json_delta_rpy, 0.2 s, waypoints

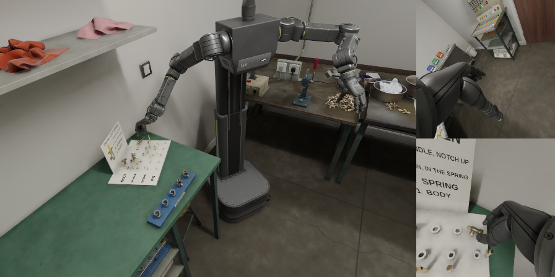R -92 -622 63, 26 -33 -91, -80 -60 0, 13, tips 13 22 104, 13 57 105, 5 37 62, -8 34 55, -18 33 50. L 522 221 316, 0 0 -100, -100 0 0, 81, tips 13 10 103, 18 -89 104, 3 -90 105, -11 -90 102, -24 -88 86. Base. Camera 1047 -675 880, -71 30 -64, 44 90 -6

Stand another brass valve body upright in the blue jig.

{"right": {"position": {"x": -2.3, "y": -0.3, "z": -3.8}, "rotation": {"roll": -0.2, "pitch": 0.0, "yaw": -0.1}, "grip": 0.15, "thumb": {"thumb_x": 0.1, "thumb_y": -0.2, "thumb_z": 0.0}, "index": {"index_x": -0.1, "index_y": -0.2, "index_z": -0.1}, "middle": {"middle_x": -0.1, "middle_y": 0.1, "middle_z": 0.2}, "ring": {"ring_x": -0.1, "ring_y": -0.2, "ring_z": -0.6}, "little": {"little_x": 0.2, "little_y": 0.1, "little_z": 0.0}}, "left": {"position": {"x": 0.4, "y": -0.2, "z": -0.3}, "rotation": {"roll": 0.1, "pitch": 0.1, "yaw": 0.0}}, "base": {"forward": 0.1, "left": 0.1, "turn_left": 0.0}}
